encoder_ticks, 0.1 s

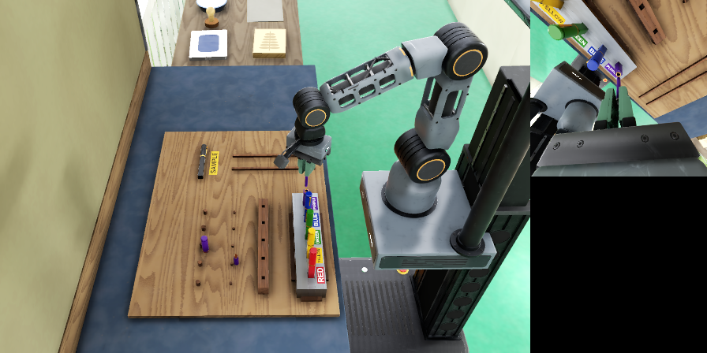R joints -13 -8 121 0 68 -45, 367 69 196, 0 0 -100, 85 -53 0, 6. Torso joints 500. Base. Camera 466 934 1088, 0 -68 -73, -100 0 -1
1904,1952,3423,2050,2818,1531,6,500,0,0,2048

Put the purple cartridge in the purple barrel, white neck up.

1906,1948,3437,2050,2808,1527,5,500,0,0,2048
